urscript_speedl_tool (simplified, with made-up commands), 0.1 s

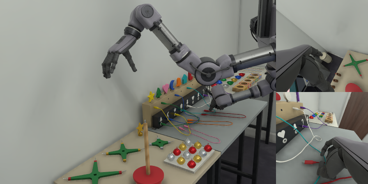R 429 785 1779, -32 90 31, 71 2 70, 6, tips 15 32 108, 22 62 110, 5 44 74, -11 40 66, -27 38 59. L -86 309 1104, 5 99 -9, 90 -1 44, 96, tips 15 12 123, 26 -105 124, 5 -106 125, -16 -106 122, -40 -102 103. Base. Camera 806, -2 34 94, 100 6 0

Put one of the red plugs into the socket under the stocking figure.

right: speedl(in_tool([0.019, -0.011, 0.053, 0.00, 0.00, 0.00]), a=5)
right: rq_move(237)
right: set_thumb([0.000, 0.000, 0.000])
right: set_index([0.000, 0.000, 0.000])
right: set_middle([0.000, 0.000, 0.000])
right: set_ring([0.000, 0.000, 0.000])
right: set_little([0.000, 0.000, 0.000])
left: speedl(in_tool([0.000, 0.000, 0.000, 0.00, 0.00, 0.00]), a=5)
left: rq_move(0)
left: set_thumb([0.000, 0.000, 0.000])
left: set_index([0.000, 0.000, 0.000])
left: set_middle([0.000, 0.000, 0.000])
left: set_ring([0.000, 0.000, 0.000])
left: set_little([0.000, 0.000, 0.000])
set_base([0.000, 0.000, 0.00])
